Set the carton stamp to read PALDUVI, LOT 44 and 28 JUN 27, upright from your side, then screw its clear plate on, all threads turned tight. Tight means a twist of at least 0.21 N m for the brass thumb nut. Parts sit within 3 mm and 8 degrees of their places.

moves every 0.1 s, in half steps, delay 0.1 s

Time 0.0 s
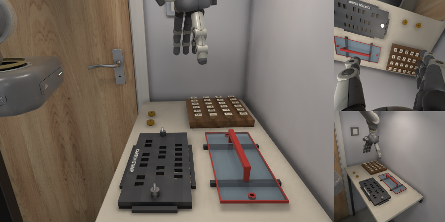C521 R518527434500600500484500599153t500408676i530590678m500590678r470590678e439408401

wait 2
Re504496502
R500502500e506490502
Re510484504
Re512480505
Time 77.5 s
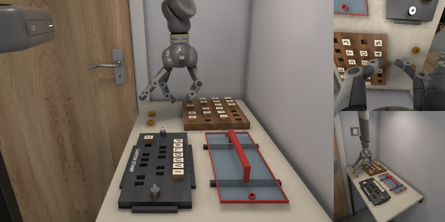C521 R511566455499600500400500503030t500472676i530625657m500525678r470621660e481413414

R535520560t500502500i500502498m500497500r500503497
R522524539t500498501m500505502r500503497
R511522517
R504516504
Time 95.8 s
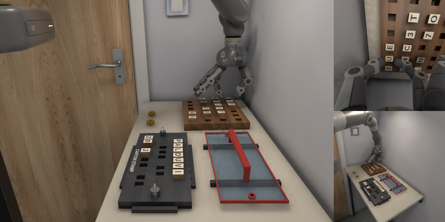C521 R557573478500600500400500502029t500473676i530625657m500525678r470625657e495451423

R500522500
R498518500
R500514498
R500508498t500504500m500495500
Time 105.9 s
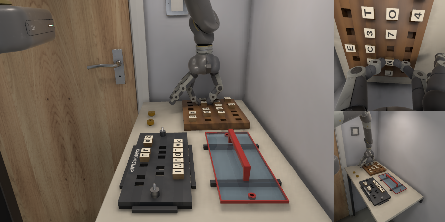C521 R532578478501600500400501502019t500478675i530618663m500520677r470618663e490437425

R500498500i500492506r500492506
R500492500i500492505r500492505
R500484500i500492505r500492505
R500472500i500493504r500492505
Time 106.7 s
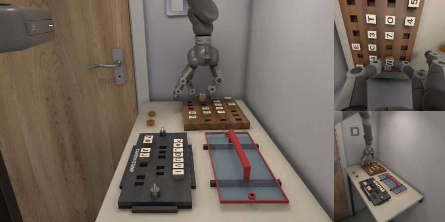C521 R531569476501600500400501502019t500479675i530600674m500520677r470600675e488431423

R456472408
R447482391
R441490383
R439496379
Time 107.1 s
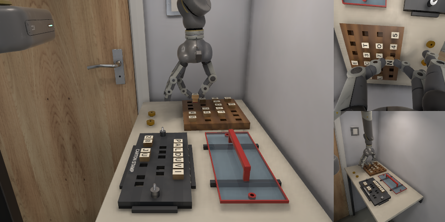C521 R521564455501600500400501502018t500479675i530595676m500520677r470599675e484416412

R441500379
R441500381e478462455
R441500381498502502500e478466455
R441500381e480470453
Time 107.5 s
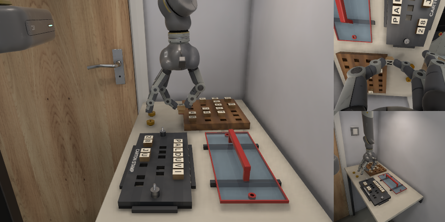C521 R507564428501600500400501503018t500479675i530595676m500520677r470599675e479405400

R441502379e480474453
R441504379500500502500e482480455
R441506383e488486459
R445514389
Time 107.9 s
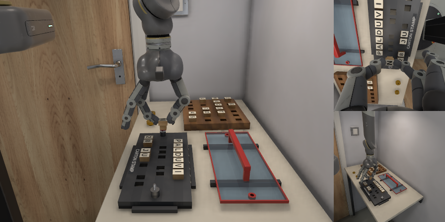C521 R494564401501600500400501503018t500479675i530595676m500520677r470599675e474400390

R450522402498502502500
R463528428
R478530455
R489530477
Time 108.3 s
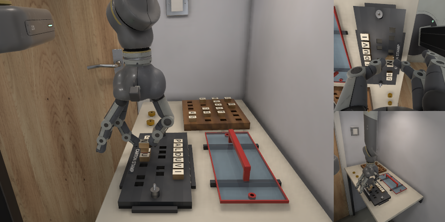C521 R484569382500600500400500504018t500479675i530595677m500520677r470599675e476401385

R498526494
R502516500
hold
hold
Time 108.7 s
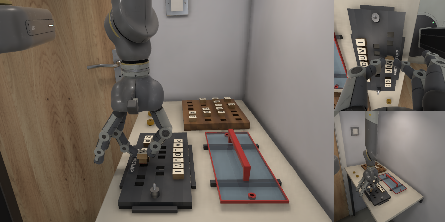C521 R484574381500600500400500504018t500479675i530595677m500520677r470599675e481406389

hold
R500502500
R502506500
R502508500
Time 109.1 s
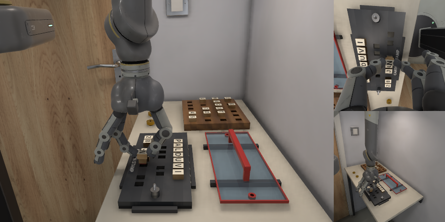C521 R484575381500600500400500504018t500479675i530595677m500520677r470599675e481407389

R500508500
R500510500
R500508500
R500504500
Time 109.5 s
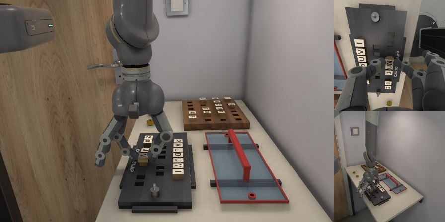C521 R484577381500600500400500504018t500479675i530595677m500520677r470599675e483409391

hold
hold
R500506500
R500512500t500510496m500484494
R500512500t500503499m500494499
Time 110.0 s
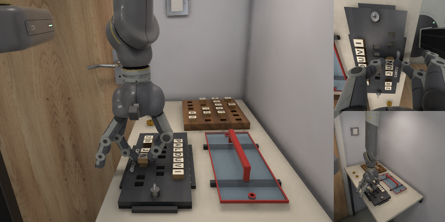C521 R484577381500600500400500504018t500479675i530595677m500520677r470599675e484410392

R500510500t500499500m500501500
Rt500498500m500502500
Rt500498500
R500490500
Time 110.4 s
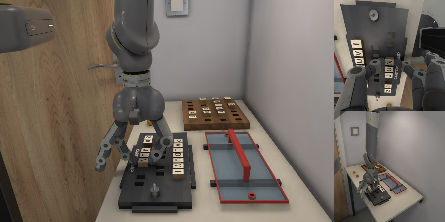C521 R484580381500600500400500504022t500477675i530595677m500522678r470599675e485412393

R502478502t500497500m500503500
R509468512t500494500i500515492m500506500r500512492
R519462531t500494500i500520488r500515491
R537462556502500500500i500521487r500516490
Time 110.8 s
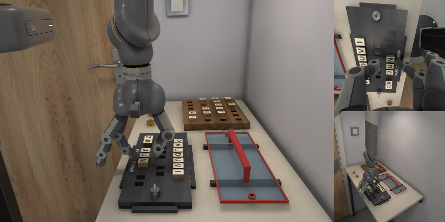C521 R485575382500600500400500504028t500474675i530597675m500525678r470601674e482408391

R555464577t500497500i500516489r500515489
R564472591i500511491
R568482599i500507494e504506506
R571492603502498500500r500505496e517518519
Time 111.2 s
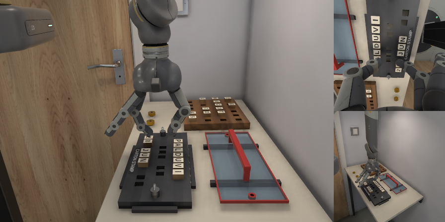C521 R496567398500600500400500504036t500470675i530622660m500529678r470619662e477402386

R571498603t500503500i500504496m500497500r500505495e523526525
R571500601t500502500r500504496e527532529
R571500601502500500500t500506499i500501499m500490498r500499500e527536533
R569500603504500498500t500501500i500504496m500499500r500502499
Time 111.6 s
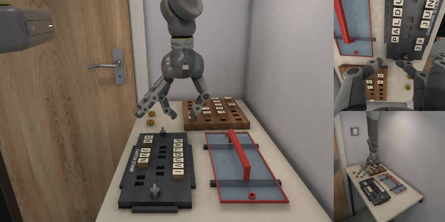C521 R512566421500600501400500503033t500471675i530620661m500527678r470623658e482408391

R569500601t500506499i500503498m500491498r500497502
R569500601t500500501i500506495m500503502r500502498
R571500601t500503499i500504497m500495499r500499501
R571500603t500498501i500503497m500505501r500503498
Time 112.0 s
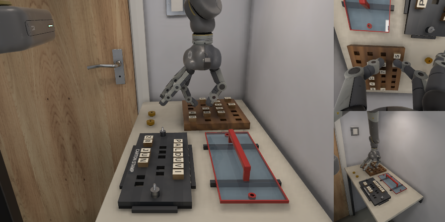C521 R527566443500600502400500503023t500475675i530622660m500520677r470622659e488417400

R571500601502498498500
R569500601i500502498m500504501
R570502599502500498500i500504496
R566508593502500498500
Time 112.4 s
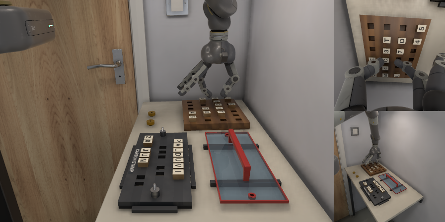C521 R543566466499600503400499502028t500473676i530622660m500524678r470625657e493431412

R560514583
R545520562
R528524539
R515522517
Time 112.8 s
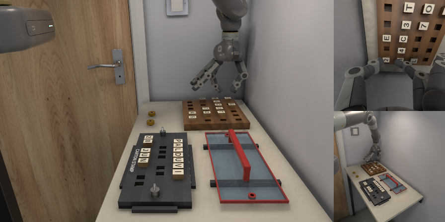C521 R556569485499600503400499502029t500473676i530622659m500525678r470625657e494450424

R506516502502500498500
hold
R500502498
hold
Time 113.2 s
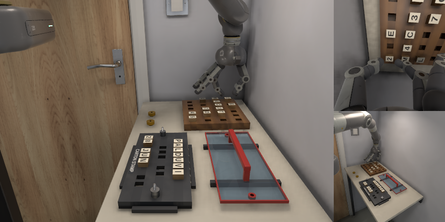C521 R557573487499600504400499502029t500473676i530622659m500525678r470625657e494455426

R500500500
R500502500
R500510500500500498500
R500518502
R500520502
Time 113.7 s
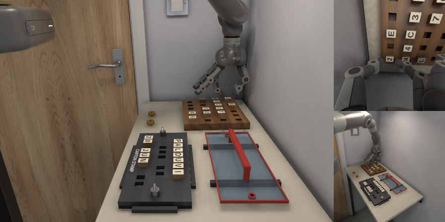C521 R558574487500600504400500502029t500473676i530622659m500525678r470625657e494456427

R500518500
R500514498
R500508500t500504500i500503497m500496500
R500504500t500505500
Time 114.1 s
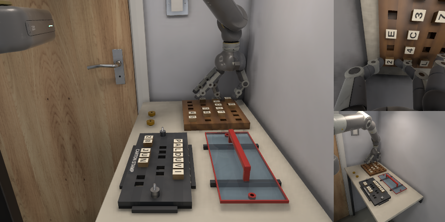C521 R558578487501600504400500502029t500473676i530622659m500524678r470625657e494459427

Rm500496500
Rt500499500m500496500
Rt500504499i500503497m500495499
Rt500505498i500501499m500493498r500497502
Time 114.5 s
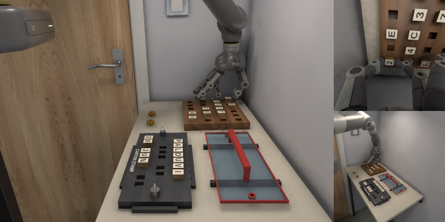C521 R558578487501600504400501502024t500475676i530621660m500522678r470625657e494459427

Rt500506498i500499500r500496504
Ri500499500r500495504
R500500500t500506498m500492497r500493506
R500494500i500501499m500491497
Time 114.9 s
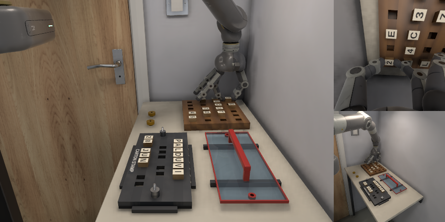C521 R558578487501600504400501502021t500476675i530617664m500520678r470621660e494459427

R500484500t500507498i500502498m500490496r500494505
R500472500t500508498i500502498m500489496
R498464498
R491458486t500509497i500503498m500487495
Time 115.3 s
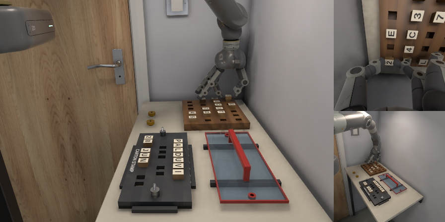C521 R557575487501600504400501502020t500477675i530612667m500520677r470614666e494456427

R479458469i500503498m500485495
R465464442t500510496i500502498m500484494
R452474420
R444482407t500512496i500499501m500482493r500498501
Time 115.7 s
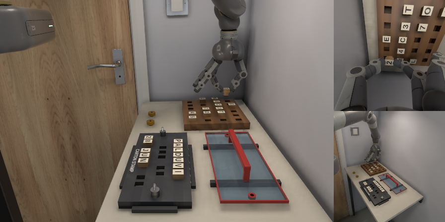C521 R553566480501600504400501502019t500477675i530613667m500519677r470613666e494442420

R438488401i500494504m500481493
R435496397t500513496i500493505m500480492r500497502
R435500395t500514495i500495503m500479491r500494504
R435500395i500496502m500478491r500493505
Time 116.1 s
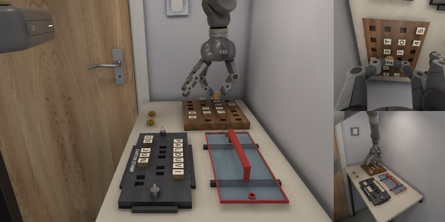C521 R540564459502600504400502502019t500478675i530608670m500519677r470611668e491424406

R435500397
R435500397i500496502r500497502
R435500397i500495503r500501499
R437500397500502502500i500494503
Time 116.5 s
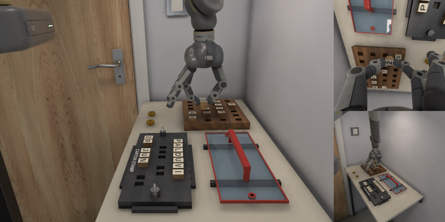C521 R525564435501600504400501502018t500478675i530604672m500519677r470605672e485412393

R437500397r500501499
R437500397r500498501
R435500397i500497501r500496502
R435500399
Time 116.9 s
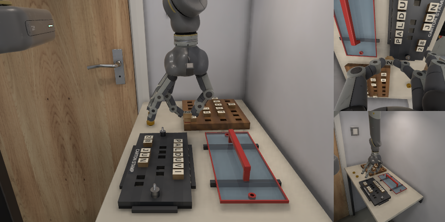C521 R511564412501600505400501503018t500478675i530598675m500519677r470605672e479405382

R437502397i500497501r500496502
R437504397r500496502
R437508399498500502500
R442514405498502502500
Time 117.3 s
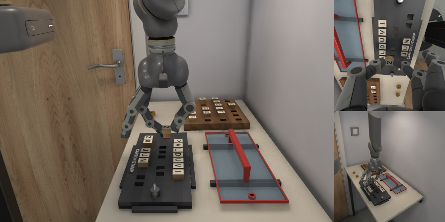C521 R496564389501600505400501503018t500478675i530595676m500519677r470601674e473400372

R448520418r500497501
R461528438
R474532459
R489530481r500498501
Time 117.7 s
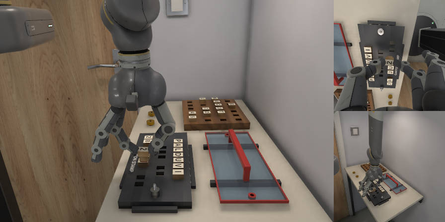C521 R484569371500600504400500504018t500478675i530595676m500519677r470597675e473401365

R498524496
R502514500
hold
hold
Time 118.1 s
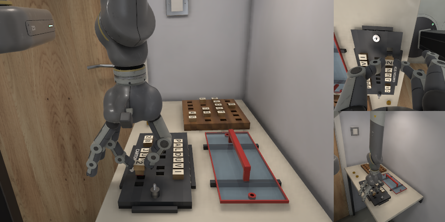C521 R483574369500600504400500504018t500478675i530595676m500519677r470595676e478406369

hold
R500502500
R500506498
R500508498
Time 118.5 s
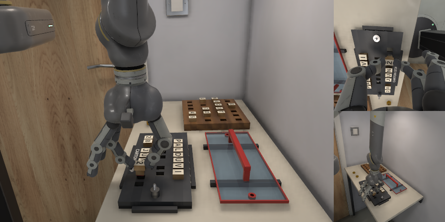C521 R483574369500600504400500504018t500478675i530595676m500519677r470595676e479406369

R500510500
R500510500
R502508500
hold
